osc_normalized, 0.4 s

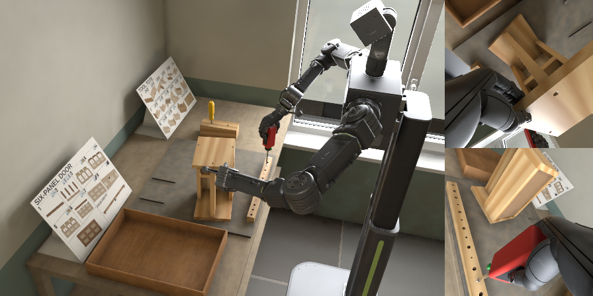R 404 -172 1035, 2 6 -100, 78 62 5, 36, tips 5 16 103, 15 62 105, 4 66 105, -13 58 102, -24 60 92. L 506 184 1104, 20 -98 0, 0 0 100, 9, tips 13 -27 104, 20 -49 106, 6 -49 105, -9 -36 47, -18 -35 42. Base. Camera 175 1445 2134, 21 -78 -58, -96 -28 2

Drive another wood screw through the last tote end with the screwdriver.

[0.000, -0.001, -0.004, 0.000, 0.000, 0.000, 0.48, 0.029, 0.006, -0.002, 0.000, 0.000, 0.000, 0.000, 0.000, 0.000, 0.000, 0.000, 0.000, 0.000, 0.000, 0.000, 0.000, 0.000, 0.000, 0.000, 0.000, 0.000, 1.00, 0.000, 0.000, 0.000, 0.000, 0.000, 0.000, 0.000, 0.000, 0.000, 0.000, 0.000, 0.000, 0.000, 0.000, 0.000, 0.000, 0.000, 0.000]
